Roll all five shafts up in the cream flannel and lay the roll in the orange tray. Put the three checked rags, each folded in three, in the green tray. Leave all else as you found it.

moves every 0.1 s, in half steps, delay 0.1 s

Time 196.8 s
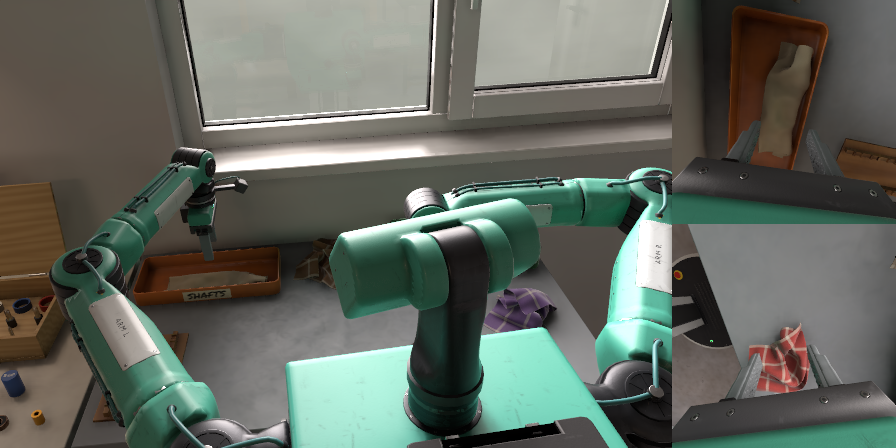C531 R533676454500600500494500600060e626620451 L420678517500600505508505400060e398630424

R501454498e499458502 L503452497e506458506
R501446496e500454500 L501444496e508456507
R501448498e498458499 L501448498e508458507
R501456498e499464502 L501456498e508462507
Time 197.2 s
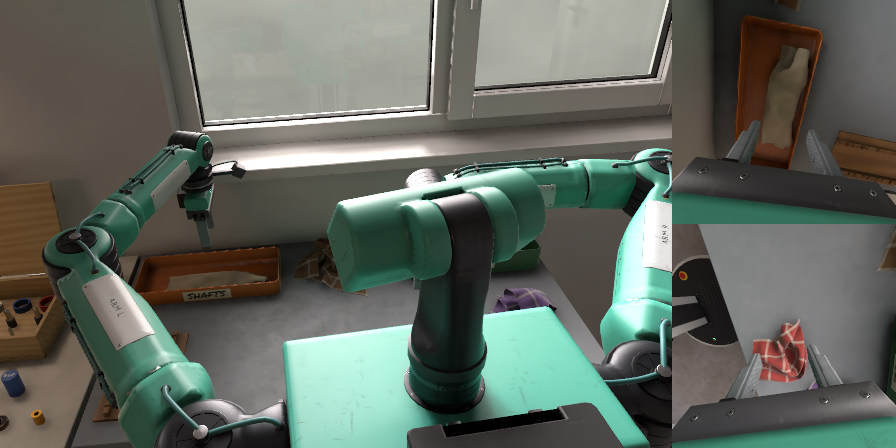C531 R533666454500600500494500600060e626611451 L420668517500600505508505400060e398621424

R501460498e499464502 L503460499e506464506
R503458499e499460502 L501458498e506462506
R503456499e499458502 L501454496e506458506
R501460498e499460502 L501458496e506460506
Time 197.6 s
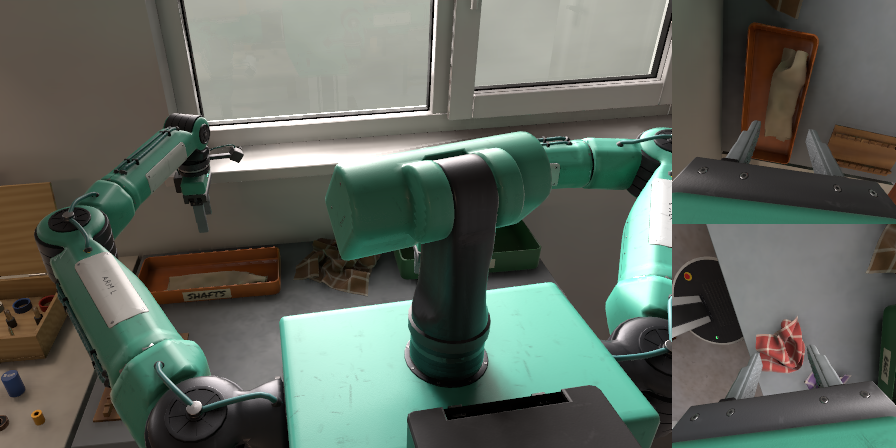C531 R533657454500600500495500600060e626602451 L420659517500600505508505400060e399612424

R501470498e497466503 L501468498e506466506
hold
R501496498 L501496496
hold
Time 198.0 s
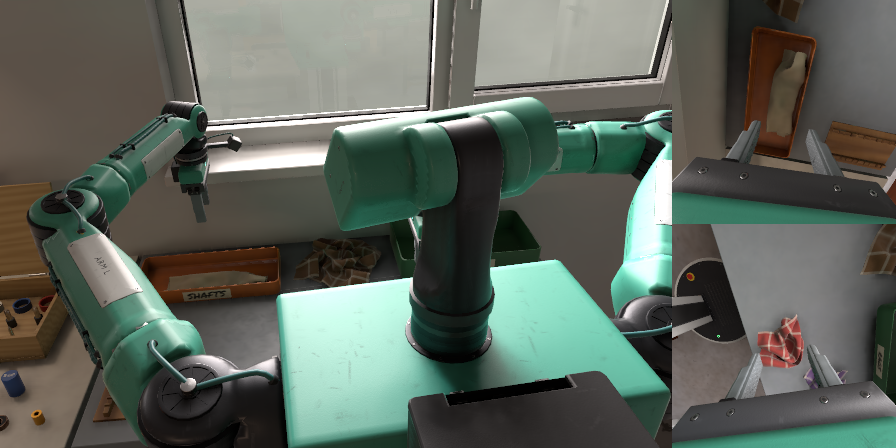C531 R533652454500600500494500600060e626595451 L420654517500600505508505400060e398604424

hold
hold
hold
B499493500
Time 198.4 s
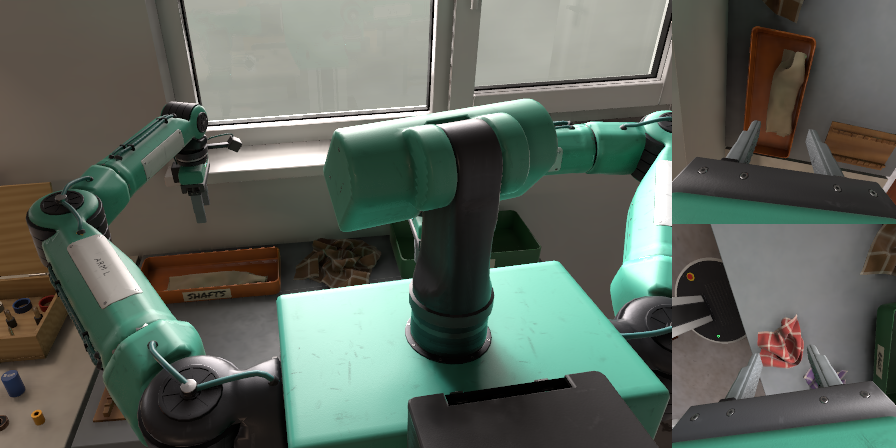C531 R533652454500600500494500600060e626595451 L420654517500600505508505400060e398604423

B499479500
B498464500
B497453500
B496445499
